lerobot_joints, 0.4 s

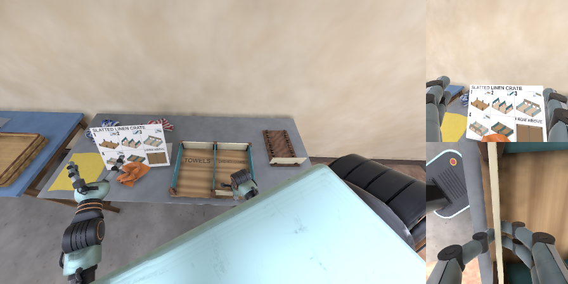R joints -25 -1 104 -2 -78 28, 273 -239 75, 3 -3 -100, 88 -47 3, 2, tips 0 -9 145, 12 10 146, -12 10 146. L joints -25 15 128 1 -15 92, 509 250 434, 99 -11 -5, -11 -98 -17, 126, tips 0 75 145, 12 -74 147, -12 -74 147. Torso joints 931. Base. Head -25 55. Camera 116 -30 903, 52 -24 -82, -42 -91 0
{"right_j1.pos": -24.9, "right_j2.pos": -0.9, "right_j3.pos": 104.1, "right_j4.pos": -2.3, "right_j5.pos": -77.8, "right_j6.pos": 28.0, "right_grip.pos": 1, "right_thumb_x.pos": 0.0, "right_thumb_y.pos": -8.6, "right_thumb_z.pos": 144.8, "right_index_x.pos": 11.5, "right_index_y.pos": 9.9, "right_index_z.pos": 146.3, "right_middle_x.pos": -11.5, "right_middle_y.pos": 10.1, "right_middle_z.pos": 145.9, "left_j1.pos": -25.4, "left_j2.pos": 14.6, "left_j3.pos": 128.4, "left_j4.pos": 1.4, "left_j5.pos": -14.9, "left_j6.pos": 92.3, "left_grip.pos": 100, "left_thumb_x.pos": 0.0, "left_thumb_y.pos": 75.1, "left_thumb_z.pos": 145.4, "left_index_x.pos": 11.5, "left_index_y.pos": -74.1, "left_index_z.pos": 146.5, "left_middle_x.pos": -11.5, "left_middle_y.pos": -74.1, "left_middle_z.pos": 146.5, "t1.pos": 931.5, "forward.pos": 0.0, "left.pos": 0.0, "turn_left.pos": 0.0, "pan.pos": -25.0, "tilt.pos": 54.9}

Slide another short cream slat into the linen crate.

{"right_j1.pos": -24.4, "right_j2.pos": -0.9, "right_j3.pos": 102.5, "right_j4.pos": -2.3, "right_j5.pos": -76.7, "right_j6.pos": 28.0, "right_grip.pos": 0, "right_thumb_x.pos": 0.0, "right_thumb_y.pos": 16.6, "right_thumb_z.pos": 129.8, "right_index_x.pos": 11.5, "right_index_y.pos": -14.0, "right_index_z.pos": 133.4, "right_middle_x.pos": -11.5, "right_middle_y.pos": -13.1, "right_middle_z.pos": 133.5, "left_j1.pos": -25.2, "left_j2.pos": 14.5, "left_j3.pos": 128.4, "left_j4.pos": 1.8, "left_j5.pos": -15.1, "left_j6.pos": 91.7, "left_grip.pos": 100, "left_thumb_x.pos": 0.0, "left_thumb_y.pos": 75.2, "left_thumb_z.pos": 145.4, "left_index_x.pos": 11.5, "left_index_y.pos": -74.1, "left_index_z.pos": 146.5, "left_middle_x.pos": -11.5, "left_middle_y.pos": -74.1, "left_middle_z.pos": 146.5, "t1.pos": 931.2, "forward.pos": 0.1, "left.pos": -0.2, "turn_left.pos": 0.0, "pan.pos": -24.9, "tilt.pos": 54.9}
